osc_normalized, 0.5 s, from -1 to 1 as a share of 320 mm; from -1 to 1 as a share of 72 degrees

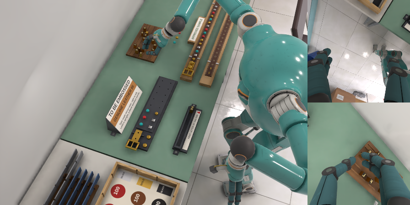R 551 -331 83, 60 -14 -79, 29 -88 38, 13, tips 0 -16 146, 12 14 147, -12 15 147. L 330 480 234, 0 0 -100, 0 -100 0, 126, tips 0 75 145, 12 -74 147, -12 -74 147. Base. Camera 634 978 1394, -5 -60 -80, -100 9 0

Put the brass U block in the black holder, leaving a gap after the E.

[0.058, -0.153, -0.056, 0.046, -0.061, -0.078, 0.80, 0.000, 0.000, 0.000, 0.000, 0.000, 0.000, 0.000, 0.000, 0.000, 0.000, 0.000, 0.000, 0.000, 0.000, 0.000, -1.00, 0.000, 0.000, 0.000, 0.000, 0.000, 0.000, 0.000, 0.000, 0.000, 0.000, 0.000, 0.000]
